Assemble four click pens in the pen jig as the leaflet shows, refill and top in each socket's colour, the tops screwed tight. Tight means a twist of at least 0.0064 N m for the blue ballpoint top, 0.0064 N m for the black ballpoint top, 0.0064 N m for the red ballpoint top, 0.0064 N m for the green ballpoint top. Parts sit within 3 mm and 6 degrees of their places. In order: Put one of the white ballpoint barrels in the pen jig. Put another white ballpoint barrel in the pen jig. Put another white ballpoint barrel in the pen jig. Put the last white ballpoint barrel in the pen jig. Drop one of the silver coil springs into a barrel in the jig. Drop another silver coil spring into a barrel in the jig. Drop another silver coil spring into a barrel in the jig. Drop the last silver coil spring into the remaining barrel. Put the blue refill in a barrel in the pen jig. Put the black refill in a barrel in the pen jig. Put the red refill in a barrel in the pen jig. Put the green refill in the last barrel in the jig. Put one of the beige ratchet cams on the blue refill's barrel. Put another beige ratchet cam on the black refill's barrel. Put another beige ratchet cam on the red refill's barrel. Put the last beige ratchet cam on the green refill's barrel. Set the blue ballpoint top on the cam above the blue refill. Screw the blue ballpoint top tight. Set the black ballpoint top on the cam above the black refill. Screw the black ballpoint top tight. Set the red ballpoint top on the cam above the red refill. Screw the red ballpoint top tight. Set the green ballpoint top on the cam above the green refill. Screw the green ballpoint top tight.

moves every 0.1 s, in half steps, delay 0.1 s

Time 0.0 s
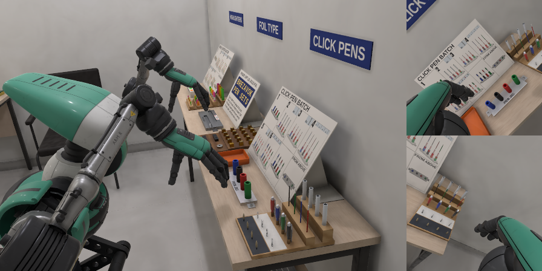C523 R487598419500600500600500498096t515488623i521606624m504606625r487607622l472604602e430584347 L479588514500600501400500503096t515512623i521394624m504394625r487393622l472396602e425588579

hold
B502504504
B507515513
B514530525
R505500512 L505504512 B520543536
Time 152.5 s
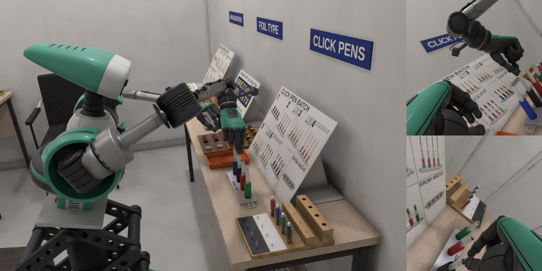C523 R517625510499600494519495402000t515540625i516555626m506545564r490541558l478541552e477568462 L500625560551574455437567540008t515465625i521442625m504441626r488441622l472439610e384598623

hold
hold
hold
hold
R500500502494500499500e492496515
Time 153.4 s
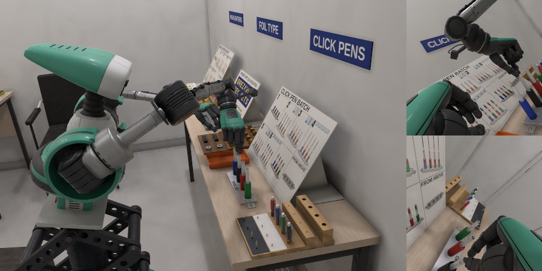C523 R517625511499600490519490402000t515540625i516555626m506545564r490541558l478541552e475567466 L500625560551574455437567540008t515465625i521442625m504441626r488441622l472439610e384599623

R500506498
R500508498
R500506500
R500504500
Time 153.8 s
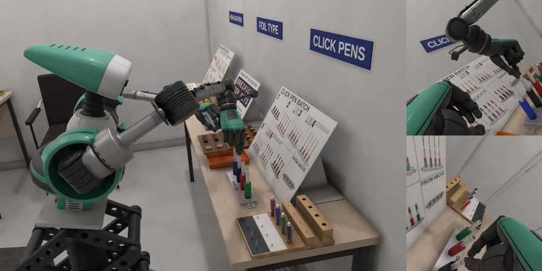C523 R517627510499600490519491402000t515540625i516555626m506545564r490541558l478541552e476567465 L500625560551574455437567540008t515465625i521442625m504441626r488441622l472439610e384599623

hold
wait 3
Rt501504499i501496499
R498502500t500501500i500499500
Rt500499500i500501500
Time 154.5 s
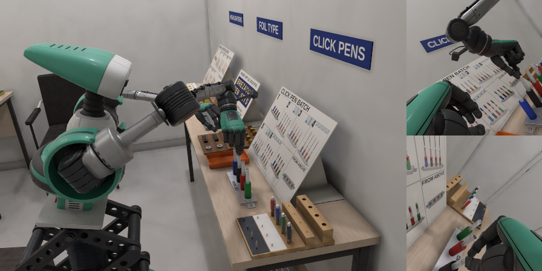C523 R517627511499600490519491402000t515540625i516555626m506545564r490541558l478541552e476568466 L500625560551574455437567540008t515465625i521442625m504441626r488441622l472439610e384599623

Rt500498500i500502500
Rt500498500i500502500
R500496500t500497500i499503500
R500480500t500492499i499508499m500500502r500500502l500499502
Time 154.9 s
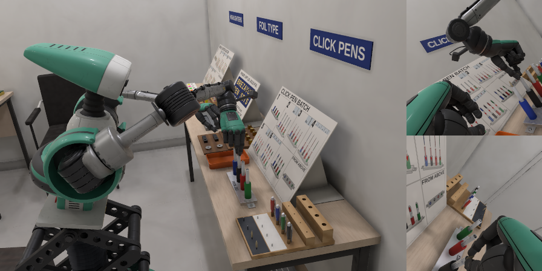C523 R517627511499600490519491402000t515537625i516557626m506545564r490541558l478541552e476568466 L500625560551574455437567540008t515465625i521442625m504441626r488441622l472439610e384599623

R500464496t500488499i499512499r500500504l501498503e490480499
R500454480500498500500t500485500i499515500m500498505r500499503l500499505e490468483
R501456460500496500500m500498505e492462461
R499472436502494500500m500500503r500500502l500500503
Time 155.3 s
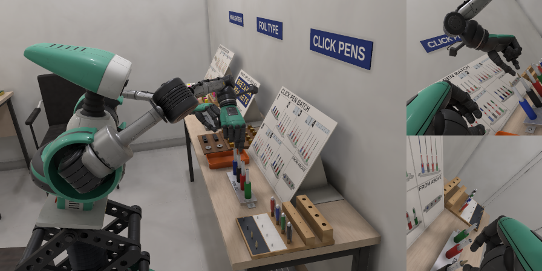C523 R517622509500600490519490402015t515526624i515568625m506544567r490541561l479539555e474564464 L500625560551574455437567540008t515465625i521442625m504441626r488441622l472439610e384599623

R499490417504490500500m500500502r500500502
R501498403504488502500m500500502l501500502
R502498398504488502500m500500502r500500502e488470398
R500498395504490500500m500500502e477470399
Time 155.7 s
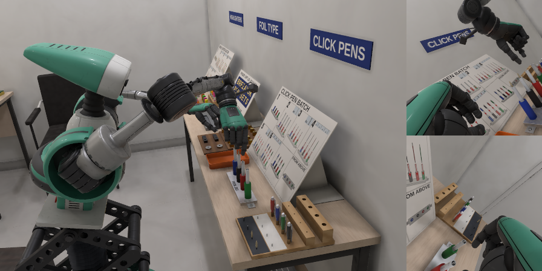C523 R517618494500600492526493404023t514520625i515574626m506543571r490541563l479539559e474558447 L500625560551574455437567540008t515465625i521442625m504441626r488441622l472439610e384599623

R500498393504490500500m500500502r500500502e474478396
R500500393502488500500
R500500393502488500500m500501501r500500502
R500500393504488500500m500501501
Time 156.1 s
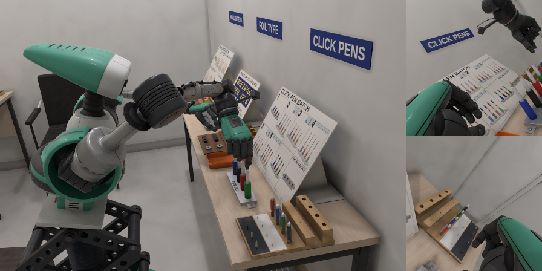C523 R518618473500600495533495406024t514520625i515574626m506543573r490541565l479539559e470554426 L500625560551574455437567540008t515465625i521442625m504441626r488441622l472439610e384598623

R500498393504488500500
R500502393504486502500
R500508395504486502500e458554394
R501528405502490500500e466568408
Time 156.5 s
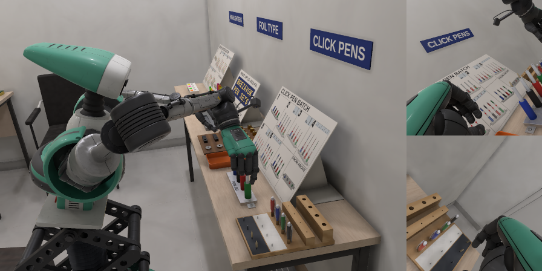C523 R518618449500600499543499410024t514520625i515574626m506544574r490541566l479539560e460561398 L500625560551574455437567540008t515465625i521442625m504441626r488441622l472439610e384598623

R501552420500494500500e476574427
R500572450e491560457
R499580478e502540480
R498566496
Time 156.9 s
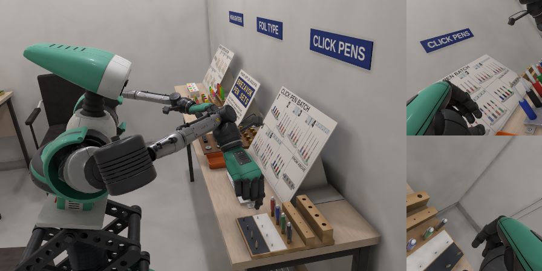C523 R519627435500600500547500412024t514520625i515574626m506544574r490541566l479539560e457571389 L500625559551574455437567540008t515465625i521442625m504441626r488441622l472439610e384599623

R500546500
R500524500
R500510500
hold
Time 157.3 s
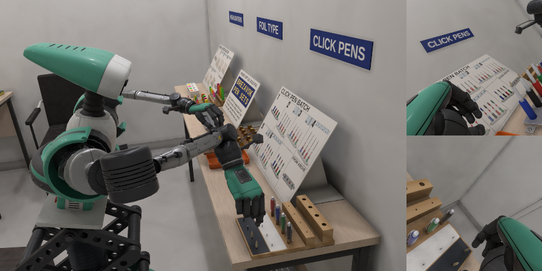C523 R519638434500600500547500412024t514520625i515574626m506544574r490541566l479539560e458575388 L500625560551574455437567540008t515465625i521442625m504441626r488441622l472439610e384598623

hold
hold
R498520500t500507500i500493500
R498542500t501512500i501487500
R500556500t501505499i501494499r500500499
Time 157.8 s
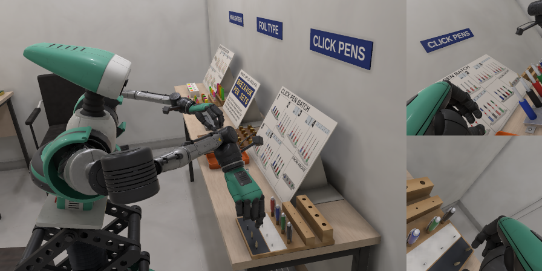C523 R518640435500600500547500412019t515523625i515571626m506544574r490541566l479539560e458575388 L500625560551574455437567540008t515465625i521442625m504441626r488441622l472439610e384598623

R500552500t500502499i500497499r499500500
R500538500t500504500i500497500
R498520500t500504499i500494499m500500499r500500499e504520496
R500506500t500500501i500499500m500499500r500499500
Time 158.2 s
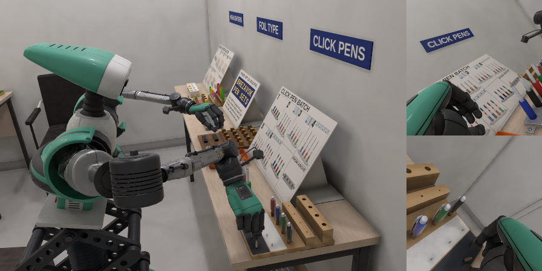C523 R519650435500600500547500412009t515530624i516564626m506544574r490541566l479539560e461578389 L500625560551574455437567540008t515465625i521442625m504441626r488441622l472439610e384599623

R500502500t499500500i500499500m499500500
Rt500504499i500497499m500500499r500500499l500500499
Rt500503500i500499501m500501500r500501500l500499500
Rt501504499i500498499
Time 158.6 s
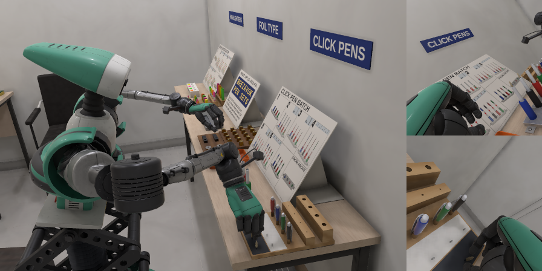C523 R519650435500600500547500412004t515532624i516560625m506544573r490540565l479539559e461580388 L500625560551574455437567540008t515465625i521442625m504441626r488441622l472439610e384598623

Rt500502501i500498501m500500501r500500501l500500501
Rt500503500i500496500
Rt500503501
Rt500505500i501495500
Ri501495500
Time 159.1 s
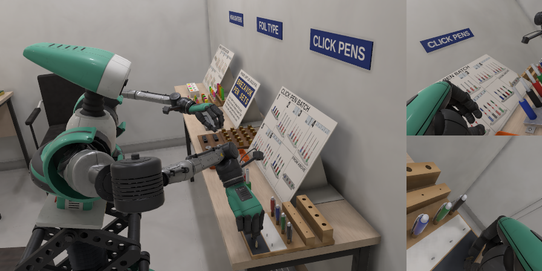C523 R519650435500600500547500412000t515536624i516557625m506544574r490540566l478539560e461580388 L500625560551574455437567540008t515465625i521442625m504441626r488441622l472439610e384598623

Rt500505500i501495500
Rt500503499i500497499
Rt501507497i501493497m500500498r500500498l501500498
Rt501508497m500500497r500500497l501500497
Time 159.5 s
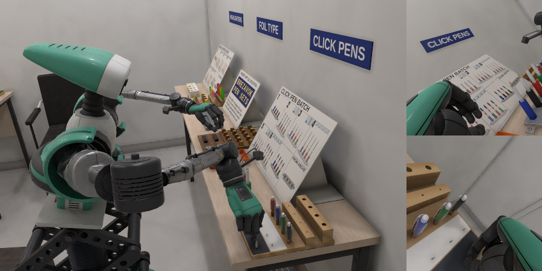C523 R519650435500600500547500412000t515538625i516554626m506544574r490540566l478539560e461580388 L500625560551574455437567540008t515465625i521442625m504441626r488441622l472439610e384598623

Rt501509497i502492497m500500497
Ri501492498m500500497r500500497l501500497
Rm500500497r500500497
R500496500i501491497m500500497l500500498
